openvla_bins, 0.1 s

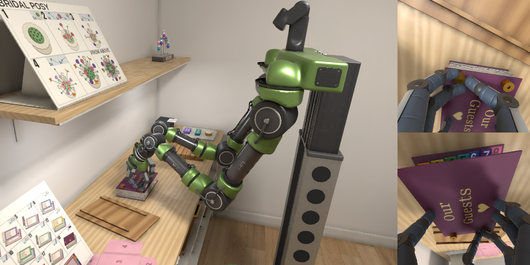R -284 199 1377, -12 99 -6, 97 10 -20, 92, tips 0 -55 146, 12 55 146, -12 53 147. L -267 240 1277, -6 93 36, -99 -11 10, 3, tips 0 11 144, 12 -16 147, -12 -3 142. Base. Camera 760, 6 -93 -36

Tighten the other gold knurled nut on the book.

128 128 128 128 128 128 184 128 128 128 128 128 128 128 128 128 128 128 128 128 128 128 19 128 130 129 128 127 129 128 128 128 128 128 128
